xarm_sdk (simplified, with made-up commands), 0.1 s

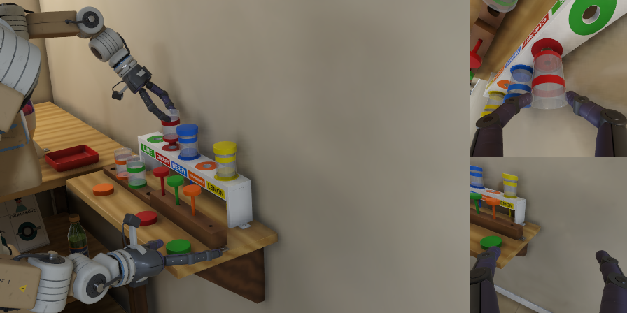R 329 -196 113, 94 26 -21, 29 -94 16, 126, tips 0 -74 146, 0 74 147. L 592 314 198, 45 -46 -77, 71 70 0, 42, tips 0 30 146, 0 -29 146. Base. Camera -221 -1208 741, 52 78 -36, 82 -57 -4
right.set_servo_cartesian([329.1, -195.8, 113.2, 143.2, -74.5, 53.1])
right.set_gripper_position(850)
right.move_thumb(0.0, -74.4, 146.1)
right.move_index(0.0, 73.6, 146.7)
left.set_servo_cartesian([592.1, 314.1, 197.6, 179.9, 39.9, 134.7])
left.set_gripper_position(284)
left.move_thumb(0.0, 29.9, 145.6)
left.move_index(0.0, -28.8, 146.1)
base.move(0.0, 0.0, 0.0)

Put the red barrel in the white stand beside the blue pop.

left.set_servo_cartesian([592.6, 313.6, 192.6, 179.9, 39.9, 134.7])
left.set_gripper_position(187)
left.move_thumb(0.0, 18.0, 142.7)
left.move_index(0.0, -11.3, 141.4)
base.move(0.0, 0.2, 0.0)
